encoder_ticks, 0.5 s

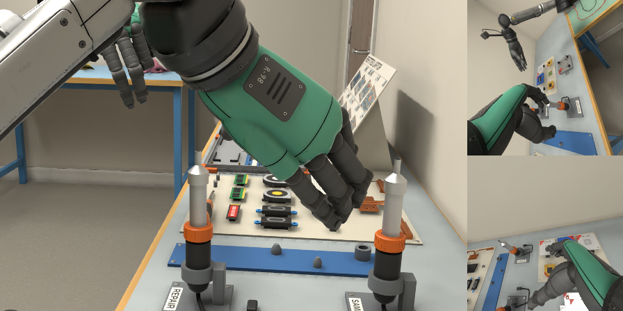R joints 66 62 -21 110 -96 86 -101, 537 -227 271, 4 75 -66, 88 -34 -33, 96, tips 15 -12 123, 21 106 124, 4 106 125, -13 107 122, -28 104 102. L joints 150 57 -96 136 110 -62 8, 353 57 282, 28 12 -95, -35 94 1, 45, tips 15 -16 125, 24 -77 125, 6 -77 125, -10 -40 66, -21 -39 60. Torso joints 180. Camera 479 -702 402, 2 96 -26, 100 -2 2
2798,2750,1805,3296,956,3022,903,96,15,-12,123,21,106,124,4,106,125,-13,107,122,-28,104,102,3757,2700,957,3593,3302,1338,2145,45,15,-16,125,24,-77,125,6,-77,125,-10,-40,66,-21,-39,60,180

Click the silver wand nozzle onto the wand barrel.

done
